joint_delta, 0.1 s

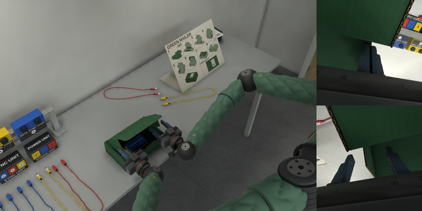R joints 70 5 -103 99 -19 -100 105, 759 223 114, 100 -5 -4, 5 100 4, 65. L joints 72 74 -107 119 -39 -57 123, 762 444 112, 100 4 -5, -5 100 -5, 2. Torso joints 684. Base. Camera -3 925 1296, 52 -48 -71, -68 -73 0

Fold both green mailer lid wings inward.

R495493494537502452492500 L498499500499495495502498 B500500500
